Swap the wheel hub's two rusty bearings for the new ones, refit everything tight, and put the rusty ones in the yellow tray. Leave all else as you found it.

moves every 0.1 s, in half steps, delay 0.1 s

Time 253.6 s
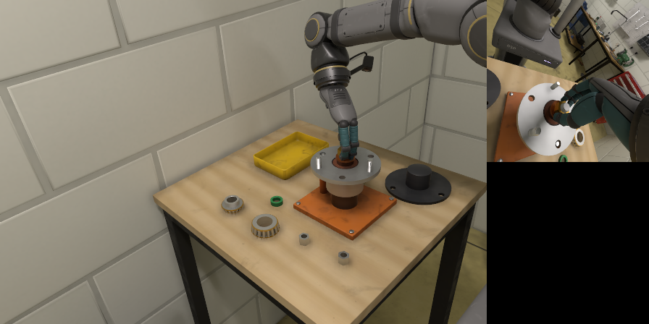C531 R535593411500600501471501404024t515521605i520557606m506557606e578530371

R502496499500646500500t498495500i500505500m500506500
R502498499500646500500
R500498500498646501500
R501500502498644501500
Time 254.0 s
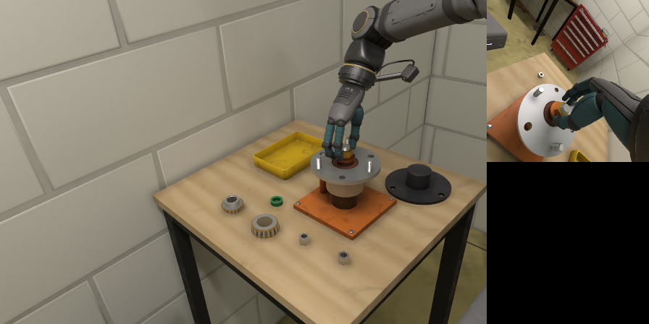C531 R535592410501600500409501458034t514516605i520562606m506563606e592520359

R503500501500642500500t499500500
R503500501500634500500
R501498502502624499500
R499498503501610502500
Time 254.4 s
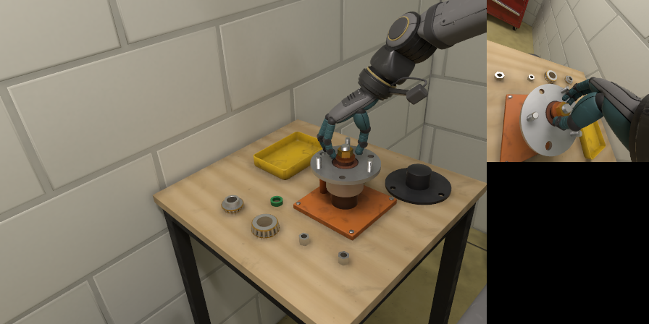C531 R536593410502600499404502526034t513516605i520562606m506563606e606517348

R496496505502598503500
R497496502502590503500
R497498502501590502500
R499500503500598500500
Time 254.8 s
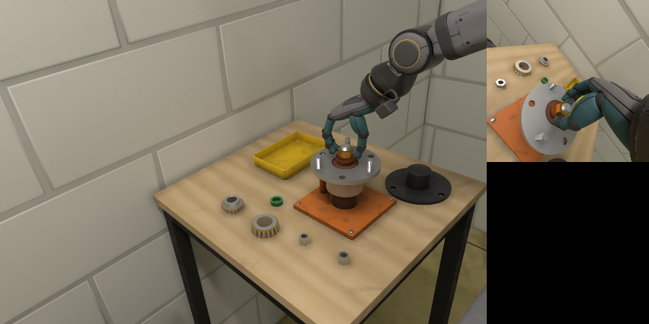C531 R536592410500600499433501574034t513516605i520562606m506563606e608517343

R501500504500612500500
R499498506503614501500t500505500i500496500m500495500
R499496506504582499500t500510500i500490500m500490500
R498496504503544501500t500503499i500498499m500498499
